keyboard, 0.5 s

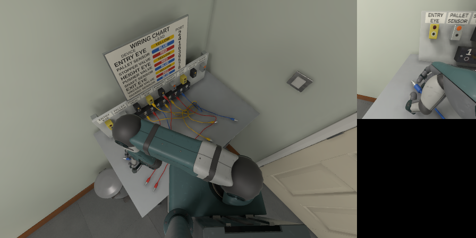R -301 920 210, -57 78 -28, -49 -5 87, 17, tips 17 24 107, 17 69 108, 6 44 74. Camera 941, 0 88 47, 100 0 0

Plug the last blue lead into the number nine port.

> a8 f15 w14 e1 x1
